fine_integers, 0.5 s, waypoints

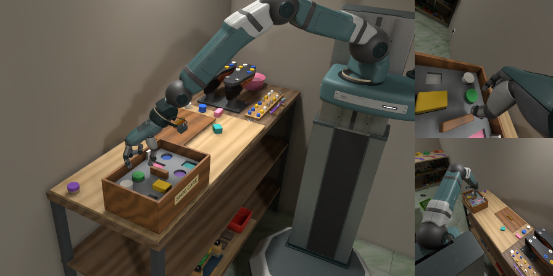R 560 -503 134, 2 -2 -100, 69 -72 2, 28, tips 15 17 124, 15 77 125, 7 44 67. Base. Camera 1328 76 774, -78 -37 -50, -45 89 4
56028,-50271,13409,28952,11597,127,2849,1503,1678,12430,1486,7693,12534,671,4362,6652,0,0,0

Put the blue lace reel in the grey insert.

41803,-53033,16281,30156,8265,420,3002,1511,1493,12428,1490,7860,12531,571,4339,7382,10,0,5
